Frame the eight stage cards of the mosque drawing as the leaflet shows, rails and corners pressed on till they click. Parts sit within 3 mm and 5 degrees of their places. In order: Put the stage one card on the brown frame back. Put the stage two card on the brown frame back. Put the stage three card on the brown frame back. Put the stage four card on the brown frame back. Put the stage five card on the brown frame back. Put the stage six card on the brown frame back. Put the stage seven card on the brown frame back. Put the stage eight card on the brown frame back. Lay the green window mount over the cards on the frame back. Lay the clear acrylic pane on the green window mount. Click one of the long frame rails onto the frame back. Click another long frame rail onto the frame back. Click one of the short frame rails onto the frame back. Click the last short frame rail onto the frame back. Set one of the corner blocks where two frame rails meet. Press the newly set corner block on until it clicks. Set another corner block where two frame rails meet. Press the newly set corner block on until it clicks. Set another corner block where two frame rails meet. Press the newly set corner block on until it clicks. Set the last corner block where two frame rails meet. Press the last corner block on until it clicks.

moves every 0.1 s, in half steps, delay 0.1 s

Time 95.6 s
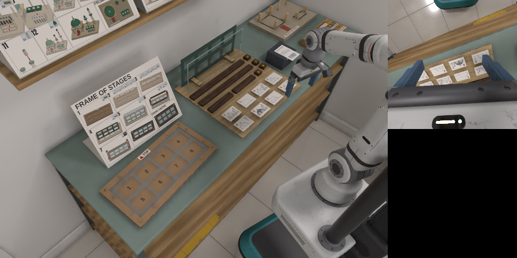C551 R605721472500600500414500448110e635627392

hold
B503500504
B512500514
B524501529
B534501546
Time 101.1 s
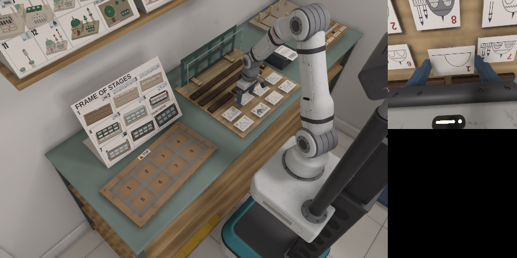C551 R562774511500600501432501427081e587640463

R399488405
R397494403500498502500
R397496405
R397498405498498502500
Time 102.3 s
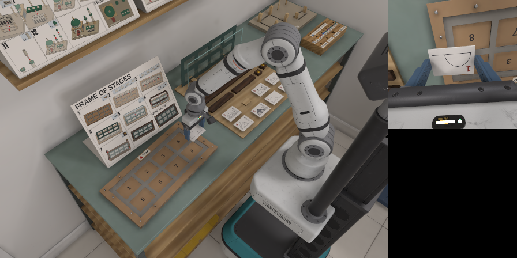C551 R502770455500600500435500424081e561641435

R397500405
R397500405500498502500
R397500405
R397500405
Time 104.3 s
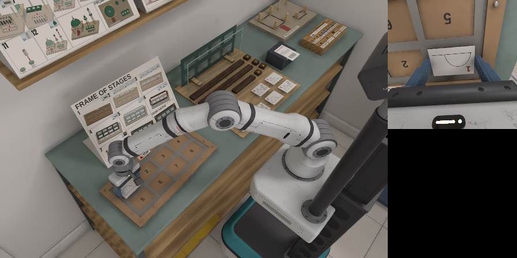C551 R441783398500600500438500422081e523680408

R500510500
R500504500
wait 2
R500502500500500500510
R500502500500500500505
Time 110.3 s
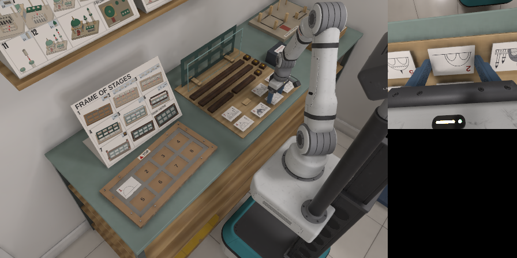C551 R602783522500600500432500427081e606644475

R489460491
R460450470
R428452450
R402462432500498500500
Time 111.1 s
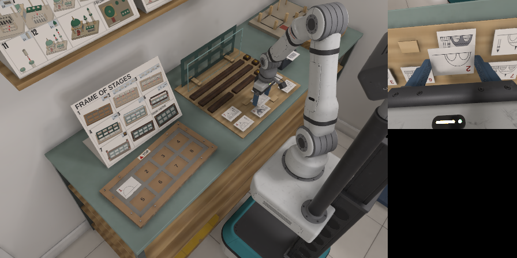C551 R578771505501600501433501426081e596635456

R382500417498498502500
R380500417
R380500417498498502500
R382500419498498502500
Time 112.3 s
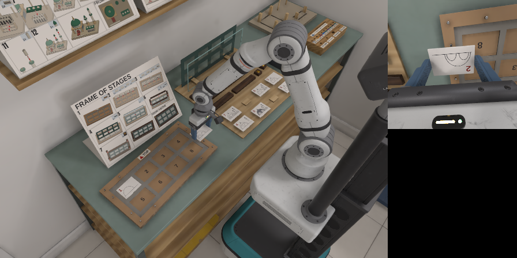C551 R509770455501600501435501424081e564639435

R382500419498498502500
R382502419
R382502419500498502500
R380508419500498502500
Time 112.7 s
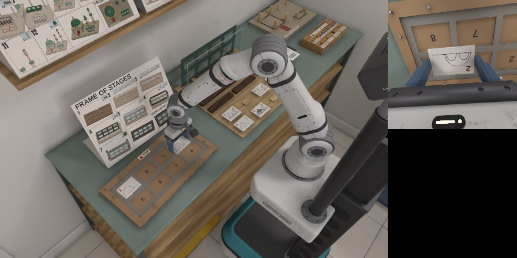C551 R486770439501600500436500423081e552646428

R384514420
R395528427498498500500
R413540439
R443548462
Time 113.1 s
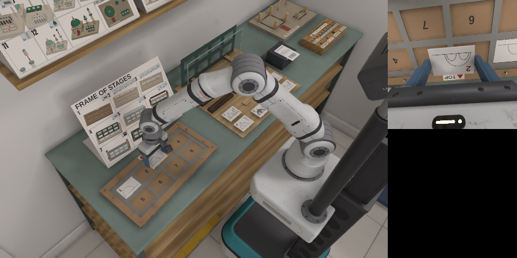C551 R464773423501600500437501422081e538658421

R474546485
R494530499
R500512502500500502500
hold
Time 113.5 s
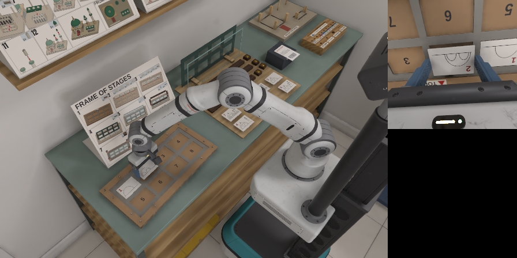C551 R456781418500600500438500422081e531666418

hold
R500500500
R500504500
R500512500
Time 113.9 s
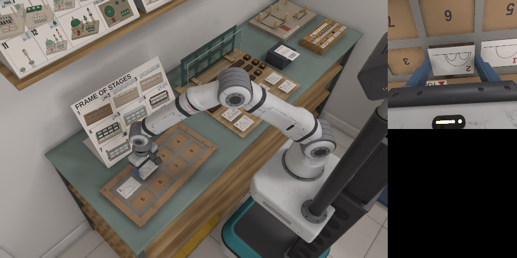C551 R456781418500600500438500422081e531666418

R502518500
R502518500
R500510500
R500504500
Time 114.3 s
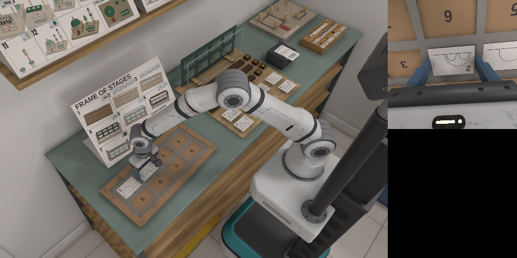C551 R457785418500600500438500422081e530668418

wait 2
R500500500500498500510
R500500500500500500505
R500500500500500500500
hold
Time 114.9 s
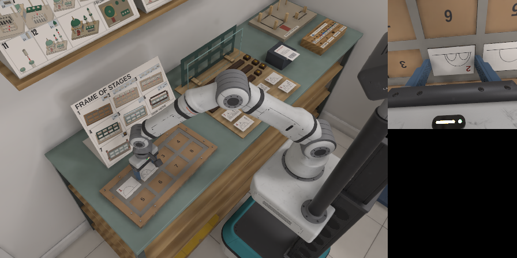C551 R457785418500600500438500422084e529668418

R500490500500500500507
R500468500
R511448509
R531436527
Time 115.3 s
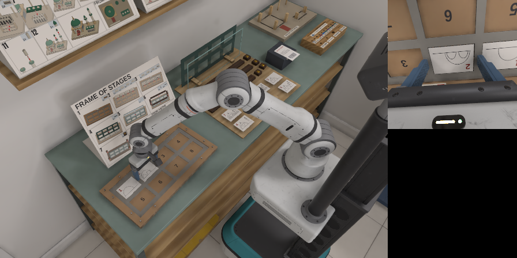C551 R456782418500600500438500422093e530667418

R556442550
R581458573
R596476588
R603486593500502500500
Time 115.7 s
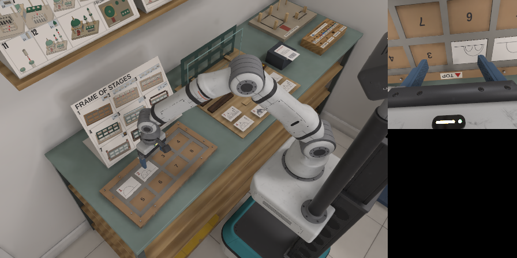C551 R466771427500600500438500422093e540656423

R603492595
R603496595
R603498595502502498500
R605500595
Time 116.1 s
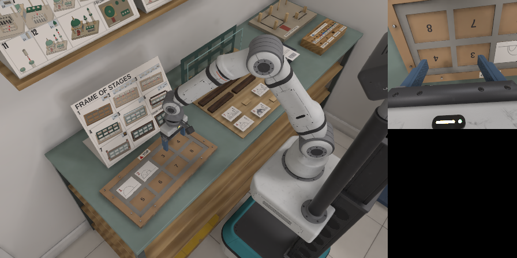C551 R487769446499600500437499422093e553646432

R605500595500502498500
R605500595500502498500
R603500595
R603502595502502498500
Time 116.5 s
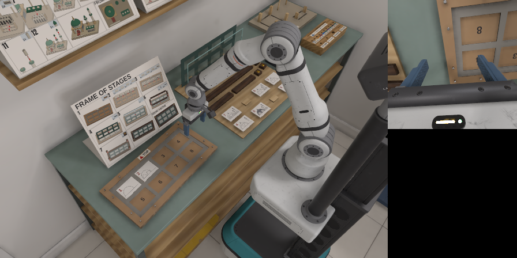C551 R507769465500600499436499423093e564641440

R603502595
R605502597502502500500
R605500595502502500500
R605500597
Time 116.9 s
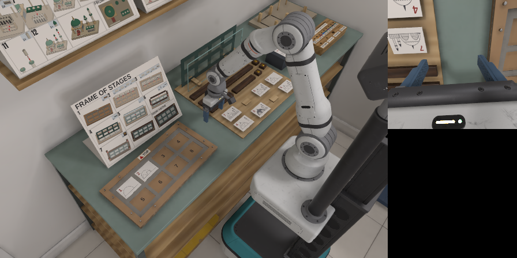C551 R528770484500600499435499424093e574638448

R603500597502502498500
R603500597
R605500597500502498500
R605502597500502498500
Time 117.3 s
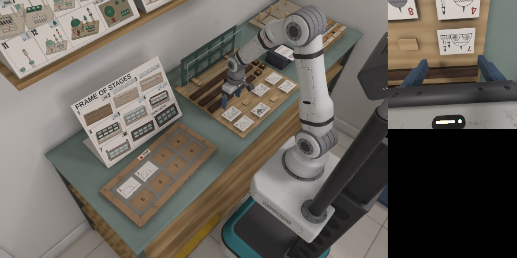C551 R548770503499600500434499425093e583638457

R605502597502504498500
R605500597
R605500597
R605502597
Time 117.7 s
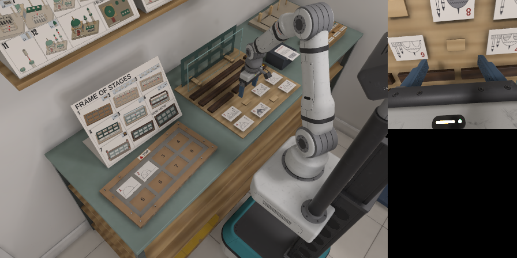C551 R569770522500600500433499426093e592640466

R605506597500502498500
R605506597
R601510593
R594516586
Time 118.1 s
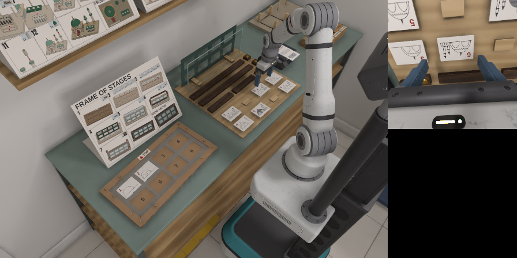C551 R590771541500600499432499427093e601646477

R576518572502502500500
R556518552
R532512531
R513506513
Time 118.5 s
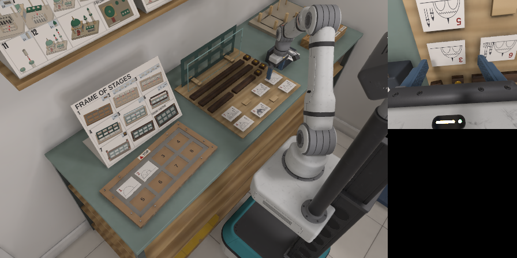C551 R605774556499600500431499427093e608653487

hold
hold
hold
hold
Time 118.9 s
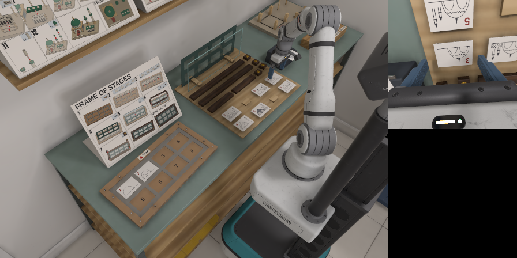C551 R607775558500600500431500427093e609654488

R498516498
R496530498500498500500
R496538496
R496532498
R498524498
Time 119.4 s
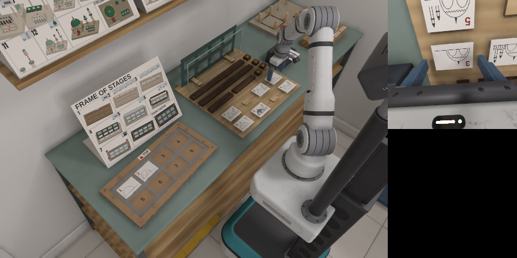C551 R606779557500600500432500427093e608656490

R500518500500500500483
hold
hold
hold
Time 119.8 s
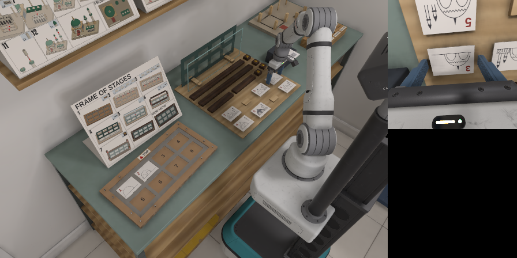C551 R606783557500600500432500427090e608658492

hold
hold
R500496500500500500494
R498478498
R489460491
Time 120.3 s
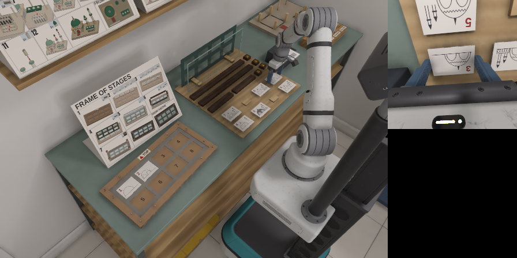C551 R606783557500600500432500427081e608658492

R462448466
R433450443
R409462422500498500500
R398478413
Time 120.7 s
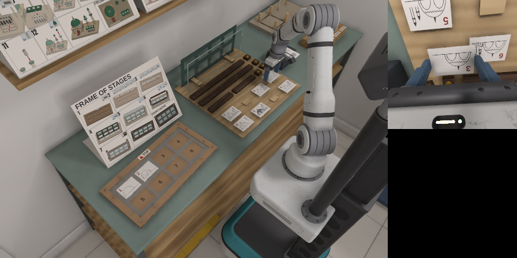C551 R597773549500600500432500427081e605651484

R393490407
R393494405498498500500
R393496405
R391498406
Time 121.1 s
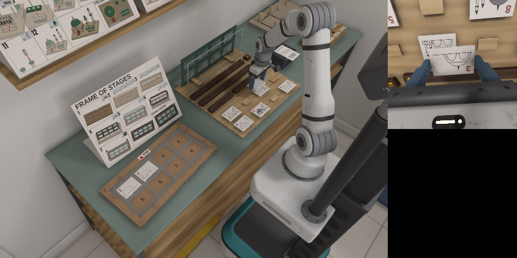C551 R576771530501600500433501426081e595643472

R391500406500498502500
R391500406
R391498406498498502500
R391498406498498502500
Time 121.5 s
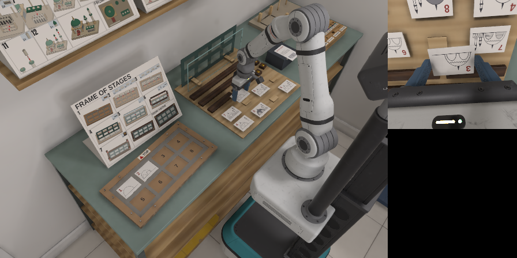C551 R555771511501600501434501425081e586640462

R391498406
R391498406498498502500
R389500406498496500500
R389500408
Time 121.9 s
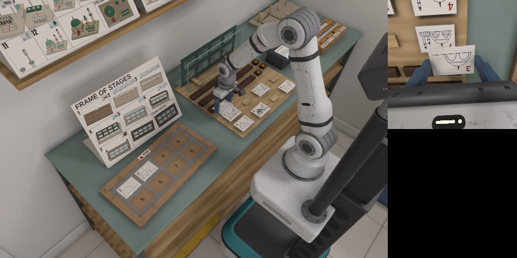C551 R534770492500600500435500424081e577639453

R389498406
R391498406498498502500
R391500406
R391500406
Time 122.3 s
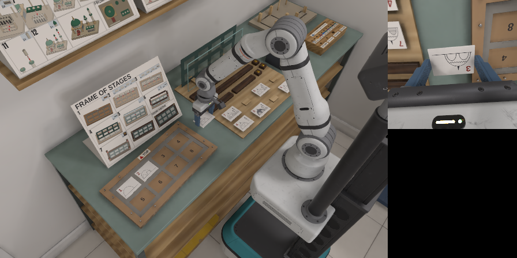C551 R513770473501600500436501423081e567640445

R391500406500498500500
R389502406
R389508406498498502500
R393514407498498502500
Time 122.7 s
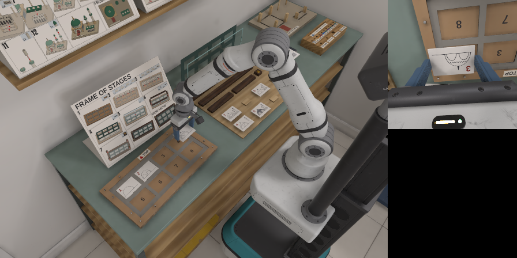C551 R491770454501600501437501422081e556645436

R402526416
R418540429
R447548456
R476546481
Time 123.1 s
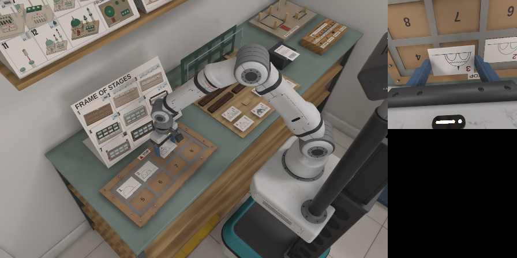C551 R474776438501600500438501422081e543654429

R494528497
hold
R500502502
hold
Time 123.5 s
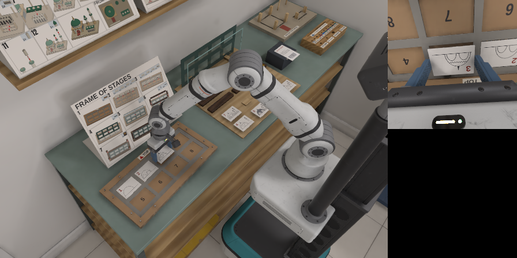C551 R472781437500600500438500422081e539658428

hold
hold
R500508498
R500516498
R500520500
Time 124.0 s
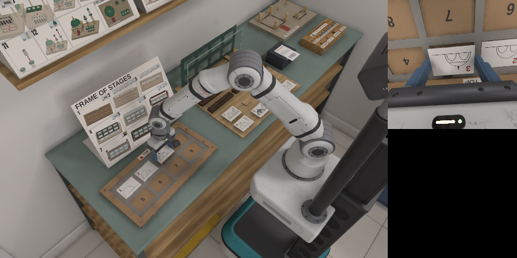C551 R472782437500600500437500422081e538658428

R500514500
R500508500
hold
hold
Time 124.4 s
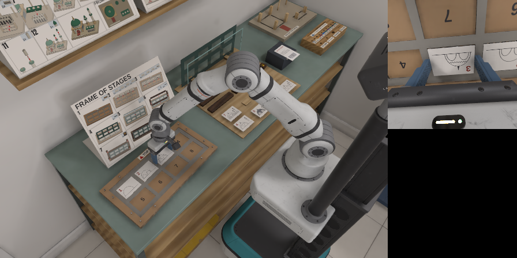C551 R472785437500600500438500422081e537660428

R500500500500498500510
R500500500500498500505
R500500500500500500500
hold
R500488500500500500507
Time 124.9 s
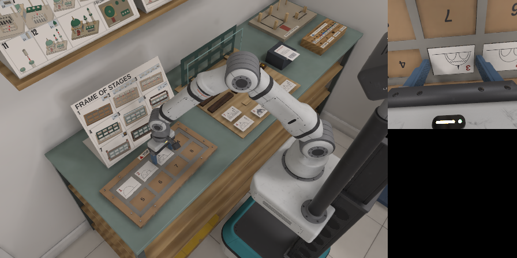C551 R472785437500600500438500421086e537660428

R502466500
R517446506
R542436519500502500500
R575446538
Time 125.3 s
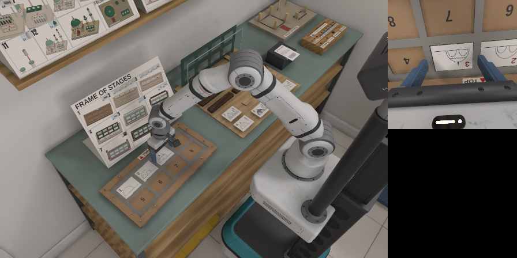C551 R473779437500600500438500421093e540656428

R606466552500502500500
R626486562500504500500
R632494564
R634498563500504498500
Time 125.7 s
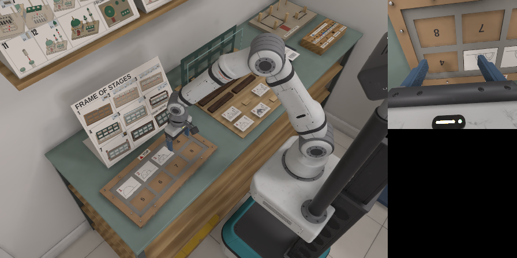C551 R492771447499600500437500423093e554645432

R634500563500504498500
R634500565
R634500565502504500500
R634502565
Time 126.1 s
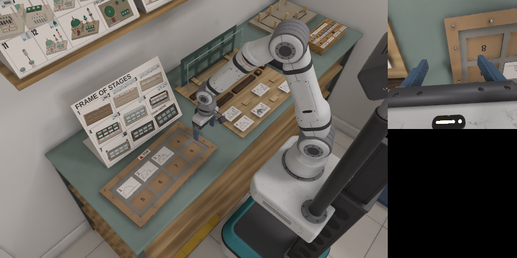C551 R518771460499600499435499424093e569637438

R634502565502504498500
R630504566502504498500
R624508563
R602514551500502498500
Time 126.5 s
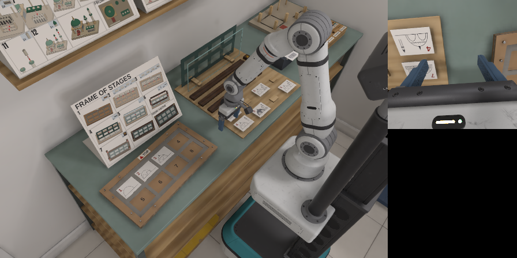C551 R545771473499600500433499426093e583633442

R572518536
R543516521
R517508510502500498500
R504502504
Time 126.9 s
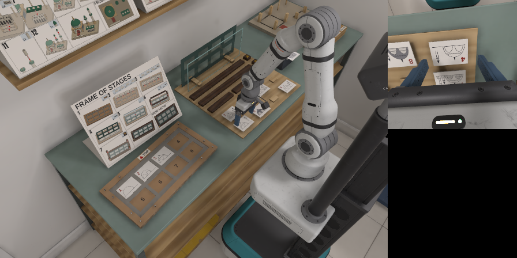C551 R560774481499600499432499427093e588633447

hold
hold
R500522500
R500542500
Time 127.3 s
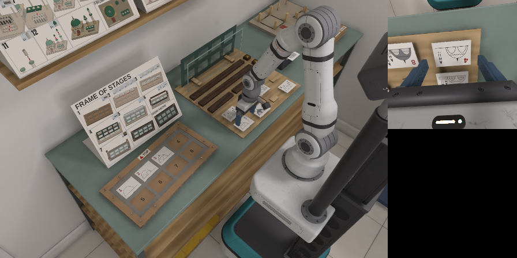C551 R561775481500600500432500427093e588633447

R502546500
R502532500500500500483
R502516498
hold
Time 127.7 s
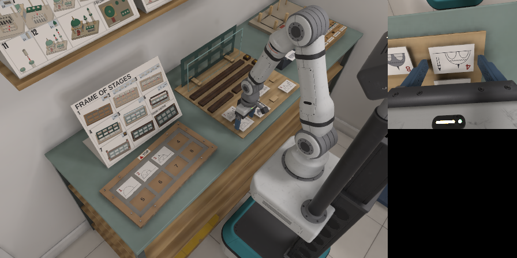C551 R561782481500600500432500427093e583637454

hold
hold
hold
R500496500500500500494
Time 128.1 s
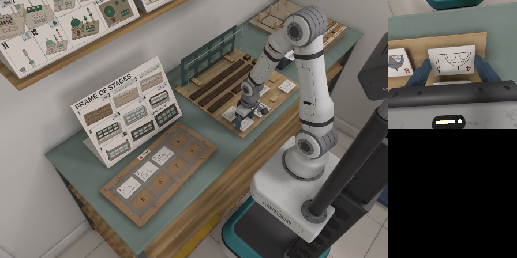C551 R561783481500600500432500427081e582637455

R496480498
R487462495
R456456485500498500500
R421464475
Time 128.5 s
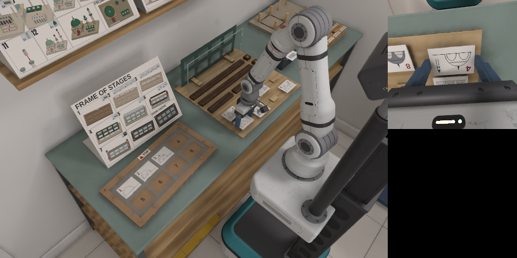C551 R559778480500600500432500427081e584636451

R387478464500496500500
R373488458
R368494454498496502500
R366498455498496502500
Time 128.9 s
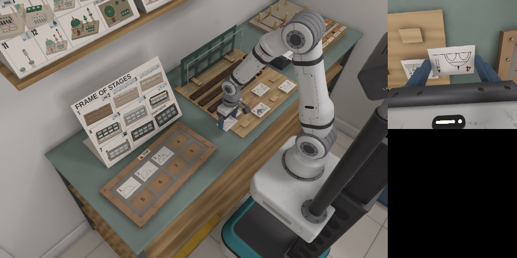C551 R537774473501600501433501425081e578635444

R366498457498494502500
R364498457
R366500455500496502500
R368502456500496502500
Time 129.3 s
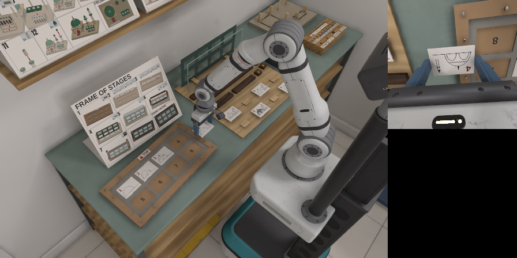C551 R511773464501600500436500423081e565640441

R381512461
R402524469498498502500
R439538481
R473540493
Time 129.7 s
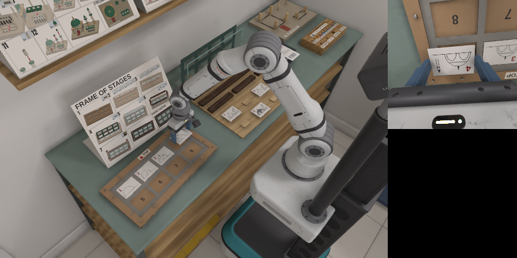C551 R489776456500600500438500422081e551648437

R496526498500500500500
R500510500
hold
hold
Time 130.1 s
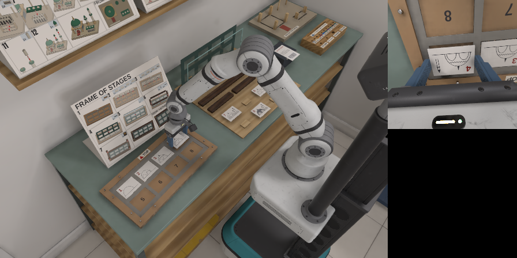C551 R487781455500600500438500422081e546652438

hold
R500508502
R500518502
R500520500
R500514500
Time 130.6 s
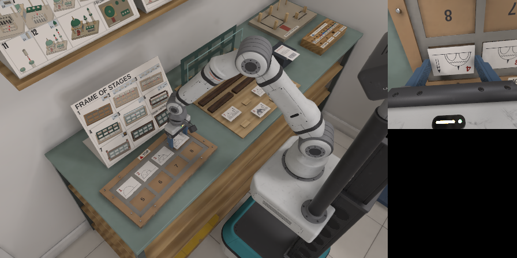C551 R487783456500600500438500422081e545653438

R500506500
hold
hold
R500502500500500500510
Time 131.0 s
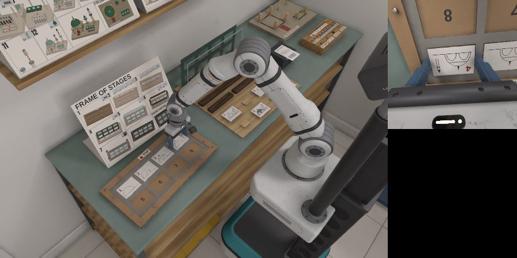C551 R487785456500600500438500422081e544654439

R500500500500500500505
hold
hold
hold
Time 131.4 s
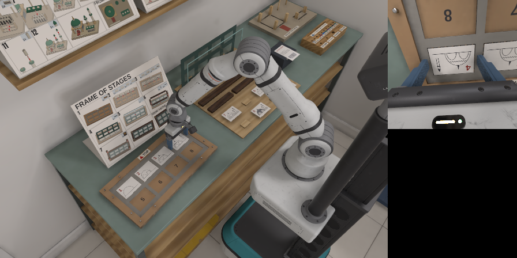C551 R487785456500600500438500422087e544654439

hold
R500490500500500500507
R500470500
R513448507
R532434519
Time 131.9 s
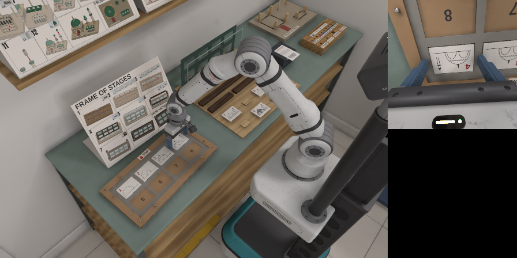C551 R487782456500600500438500422093e546653438

R561440537
R589456556
R609474570500502500500
R617488573
